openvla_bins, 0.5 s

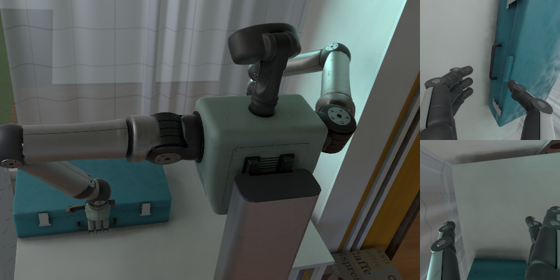R 183 -28 1836, 3 72 69, 26 67 -70, 126, tips 0 -76 145, 23 100 131, 0 74 147, -23 101 130. L -382 259 1500, -23 46 86, -19 -89 42, 63, tips 0 41 145, 23 -39 147, 0 -40 146, -23 -39 147. Base. Camera 1320, 13 -80 -59

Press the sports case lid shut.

128 128 128 128 128 128 255 128 128 128 128 128 128 128 128 128 128 128 128 130 129 117 108 129 122 152 128 130 128 128 126 128 128 127 128 128 126 128 128 128 128
